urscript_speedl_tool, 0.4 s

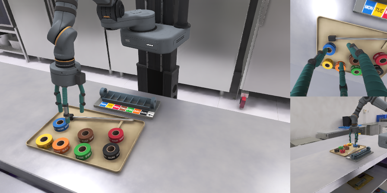R -305 519 651, -12 99 -9, 80 15 58, 77. Base. Camera 592, -2 57 82, 100 3 0

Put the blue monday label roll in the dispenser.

speedl(in_tool([0.048, -0.023, 0.003, 0.01, -0.17, -1.13]), a=5)
rq_move(101)
set_base([0.000, 0.000, 0.000])
